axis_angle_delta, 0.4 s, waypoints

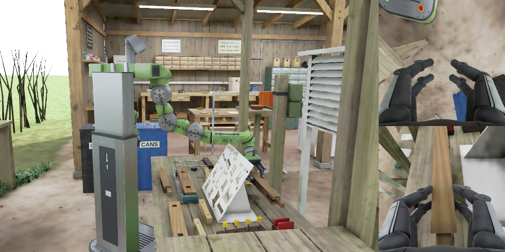R 196 -769 798, -49 -48 -73, -70 72 0, 32, tips 18 -22 145, 18 26 146, -18 26 145, -18 -23 145. L 368 339 777, 0 1 -100, -18 98 1, 32, tips 18 24 146, 18 -24 146, -18 -24 147, -18 24 147. Base. Camera -1293 -1358 1364, 81 56 -18, 57 -82 1

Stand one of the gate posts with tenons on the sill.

right position: 1.4 1.8 0.2; rotation: -0.71 0.20 0.68 4.5; gripper: 1.7; thumb: 0.0 4.4 -2.9; index: 0.0 -6.0 -5.0; middle: 0.0 -6.0 -5.0; ring: 0.0 5.7 -4.7
left position: 1.2 -2.0 1.3; rotation: -0.26 -0.32 -0.91 1.6; gripper: 4.1; thumb: 0.0 0.6 0.1; index: 0.0 -0.6 0.1; middle: 0.0 -0.6 0.0; ring: 0.0 0.6 0.0
base: 0.0 0.0 0.0
